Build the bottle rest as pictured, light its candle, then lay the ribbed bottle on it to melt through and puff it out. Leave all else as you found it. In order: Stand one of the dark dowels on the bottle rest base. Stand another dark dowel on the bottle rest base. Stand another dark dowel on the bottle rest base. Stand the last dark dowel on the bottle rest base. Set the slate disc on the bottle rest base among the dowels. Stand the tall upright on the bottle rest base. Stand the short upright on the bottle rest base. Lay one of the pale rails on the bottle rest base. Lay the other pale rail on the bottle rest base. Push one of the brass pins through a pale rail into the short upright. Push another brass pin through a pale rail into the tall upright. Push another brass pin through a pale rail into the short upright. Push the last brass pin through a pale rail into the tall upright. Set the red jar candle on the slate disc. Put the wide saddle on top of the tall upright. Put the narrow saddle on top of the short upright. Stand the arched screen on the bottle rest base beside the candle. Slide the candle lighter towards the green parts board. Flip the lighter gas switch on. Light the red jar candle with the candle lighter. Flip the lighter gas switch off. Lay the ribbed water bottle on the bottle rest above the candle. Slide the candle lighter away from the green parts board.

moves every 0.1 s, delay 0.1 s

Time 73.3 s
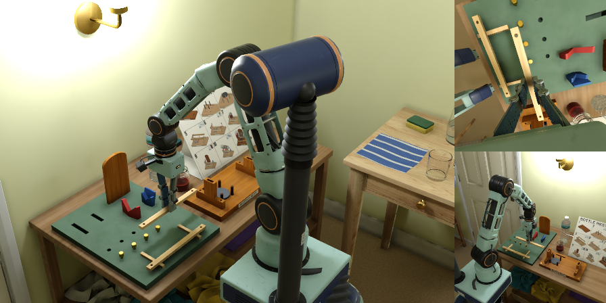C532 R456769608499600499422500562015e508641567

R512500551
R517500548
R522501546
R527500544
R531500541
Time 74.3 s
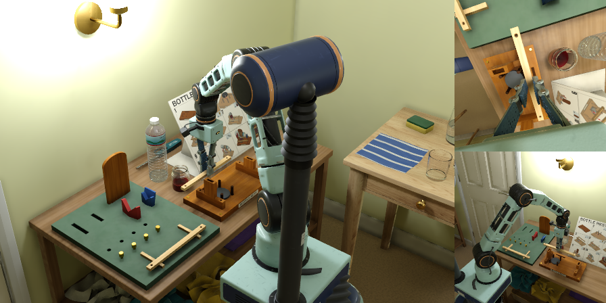C532 R487769654499600500422499562015e518651588

R524508520
R513511511501499499500
R505512505
R501507501
hold
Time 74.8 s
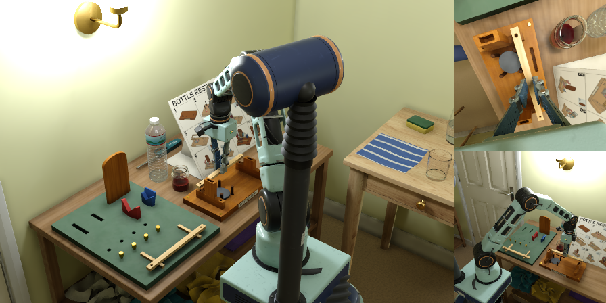C532 R494774660500600500421500562015e520654593

hold
R500500500
R500501500
R500504500
R499507500500501500500
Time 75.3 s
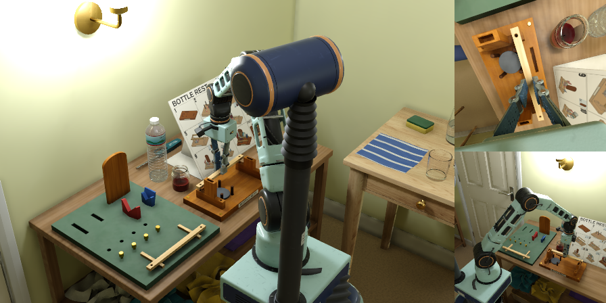C532 R494775660500600501421500562015e520654593

R499508500
R500508499
hold
R500501500
hold
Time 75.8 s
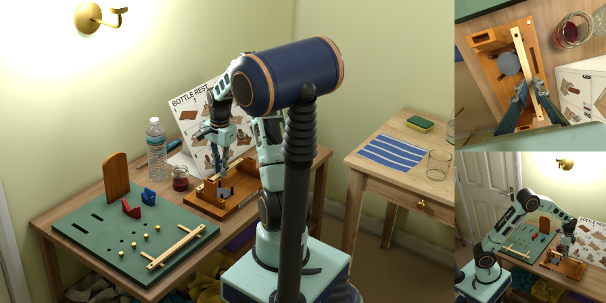C532 R494778660500600501422500562016e520655594

hold
R500501500500500500512
hold
hold
hold
